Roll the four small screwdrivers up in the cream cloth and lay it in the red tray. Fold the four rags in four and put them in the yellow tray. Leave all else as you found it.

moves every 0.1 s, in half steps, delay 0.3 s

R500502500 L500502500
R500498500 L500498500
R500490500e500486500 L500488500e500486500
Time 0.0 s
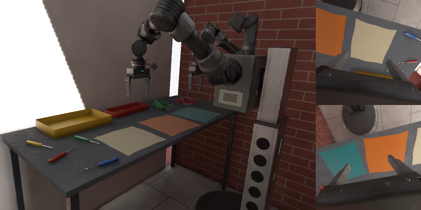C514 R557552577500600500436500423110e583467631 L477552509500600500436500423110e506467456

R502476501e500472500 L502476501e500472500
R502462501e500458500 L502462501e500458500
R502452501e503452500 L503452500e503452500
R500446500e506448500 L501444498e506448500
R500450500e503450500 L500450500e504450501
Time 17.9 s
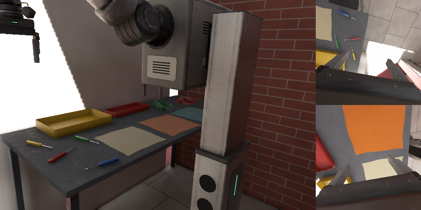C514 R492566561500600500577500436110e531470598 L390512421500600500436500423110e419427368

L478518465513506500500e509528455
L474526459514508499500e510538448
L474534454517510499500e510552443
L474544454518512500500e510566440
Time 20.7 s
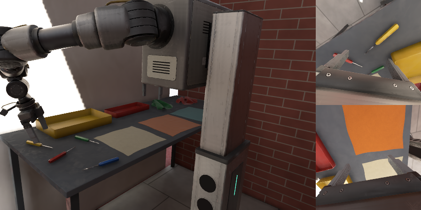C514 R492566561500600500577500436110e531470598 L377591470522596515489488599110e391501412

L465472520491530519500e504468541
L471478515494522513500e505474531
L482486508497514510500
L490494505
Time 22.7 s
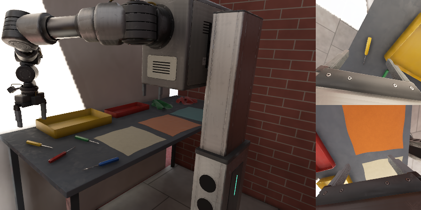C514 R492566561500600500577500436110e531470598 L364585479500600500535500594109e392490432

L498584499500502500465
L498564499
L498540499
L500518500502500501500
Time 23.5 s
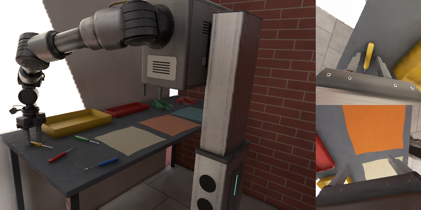C514 R492566561500600500577500436110e531470598 L363606479500600500536500593045e396504438

hold
hold
L499502502
hold
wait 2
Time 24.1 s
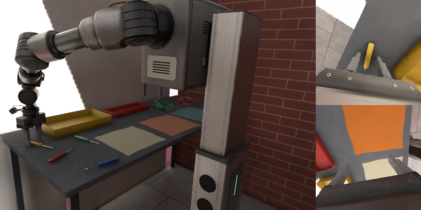C514 R492566561500600500577500436110e531470598 L363606479500600500536500593045e396504438

hold
L500504500
L500506500
L500508500
L501510498
L501510498
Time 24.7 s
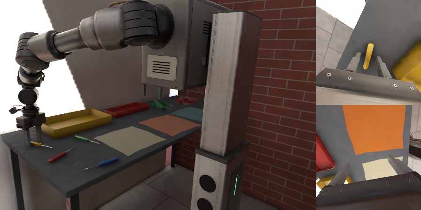C514 R492566561500600500577500436110e531470598 L363606479500600500536500593045e396504438

L501510498
L500508500
L500508500
L500508500
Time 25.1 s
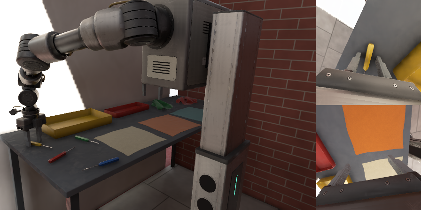C514 R492566561500600500577500436110e531470598 L363607479500600500536500593045e396506438

L501510498
L500508500
L500502500
hold
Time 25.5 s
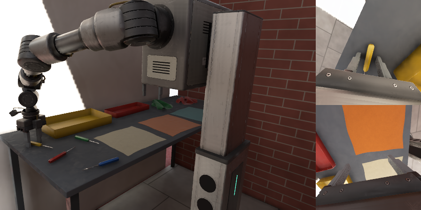C514 R492566561500600500577500436110e531470598 L363609479500600500536500593045e397507439

hold
hold
hold
hold
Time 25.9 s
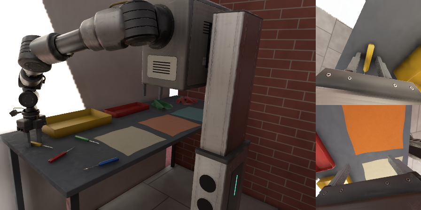C514 R492566561500600500577500436110e531470598 L363609479500600500536500593045e397506439

L502500501500500500496
hold
L500500500500500500496
L500502500500500500496
hold
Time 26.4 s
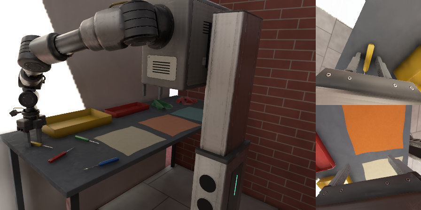C514 R492566561500600500577500436110e531470598 L363608479500600500536500593042e397506439

L500502500500500500496
hold
L500502500500500500496
hold
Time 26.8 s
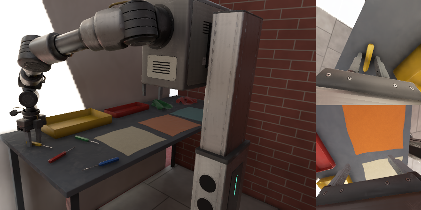C514 R492566561500600500577500436110e531470598 L363608479500600500536500593033e397506439

L500502500500500500496
hold
L500502500500500500496
hold
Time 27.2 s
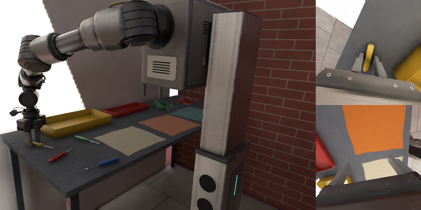C514 R492566561500600500577500436110e531470598 L363608479500600500536500593025e397506439

L500502500500500500496
hold
L501502498500500500496
hold
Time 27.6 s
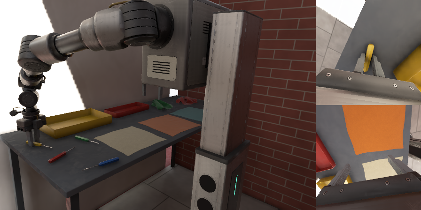C514 R492566561500600500577500436110e531470598 L363608479500600500536500593017e397506439

L500500500500500500496
L500488500500500500505
L500470500
L501448498
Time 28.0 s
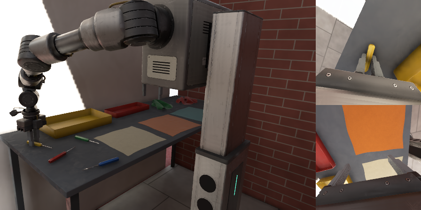C514 R492566561500600500577500436110e531470598 L363608479500600500536500593016e397506439

L504430498
L521430503500492500500
L543442511500484500500
L562460519500476500500
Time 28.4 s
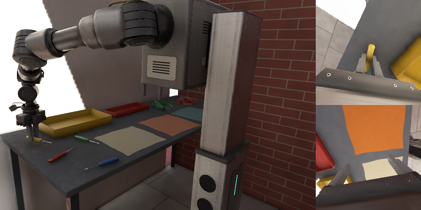C514 R492566561500600500577500436110e531470598 L363601479500600500536500593016e395502436

L573476526498470499500
L579486528500466497500
L580492529500466497500
L579496528500468500500
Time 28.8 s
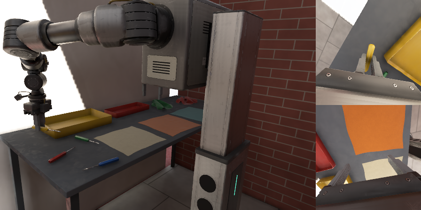C514 R492566561500600500577500436110e531470598 L373590481499600500524500597016e392495430

L579498528500468500500e505500522
L579500528500468500500e505490531
L580500529498466499500e508494536
L580502529498466499500e510496540
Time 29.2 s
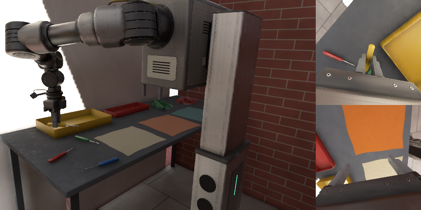C514 R492566561500600500577500436110e531470598 L389588487499600500501500600016e392496431

L579502528501466498500e510492540
L580502527501466498500e512492542
L579500528500466500500e517492551
L581502528498466499500e520496554
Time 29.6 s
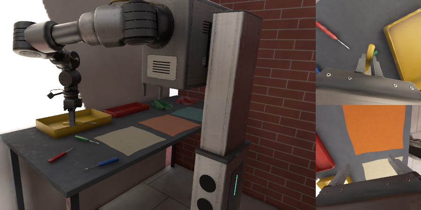C514 R492566561500600500577500436110e531469598 L405588493499600500478500598016e394495438

L580504529500466500500e522504554
L580506529500466500500e525500556
L579506528500466500500e528496559
L577508527498468499500e531506556
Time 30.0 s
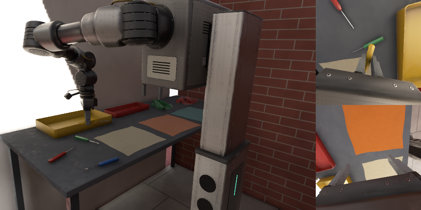C514 R492566561500600500577500436110e531470598 L421588498500600500456500590016e397494447

L579510528500468497500e535510557
L577520527500468500500e540504561
L571530524500470500500e541512557
L551550517500478500500
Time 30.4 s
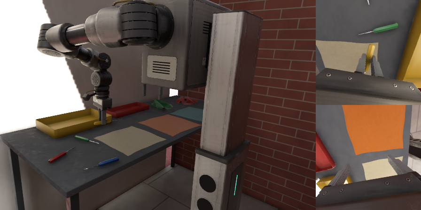C514 R492566561500600500577500436110e531470598 L437589504500600500436500577016e403495459

L525570508
L504564501
L498544499
L497522500
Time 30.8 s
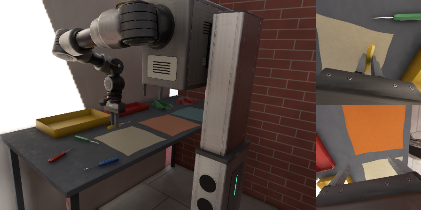C514 R492566561500600500577500436110e531470598 L449596508500600499424500564016e411499470

L500510500
hold
hold
hold
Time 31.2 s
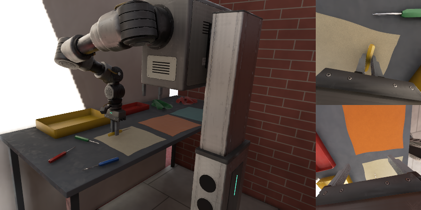C514 R492566561500600500577500436110e531470598 L449604508500600500423500564016e413506470

hold
hold
hold
L500502497
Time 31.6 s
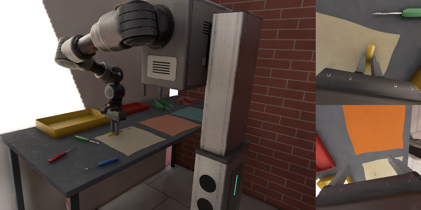C514 R492566561500600500577500436110e531470598 L449604508500600500424500564016e413506470

hold
hold
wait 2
L502504501
L502506501
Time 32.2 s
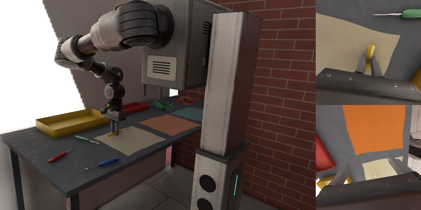C514 R492566561500600500577500436110e531470598 L449604508500600500424500564016e413506469

L500510500
L500514500
L500516500
L500514503
L499512502
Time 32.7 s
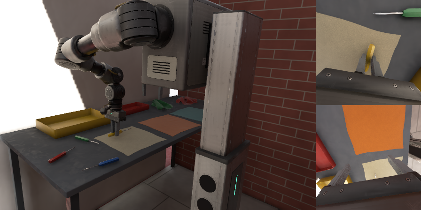C514 R492566561500600500577500436110e531470598 L449605508500600500423500564016e413506470

L500508500
hold
hold
L500502500500500500511
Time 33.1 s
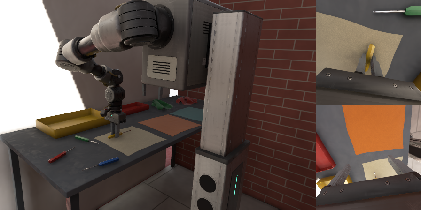C514 R492566561500600500577500436110e531470598 L449607509500600500424500564016e414508470

hold
hold
hold
hold
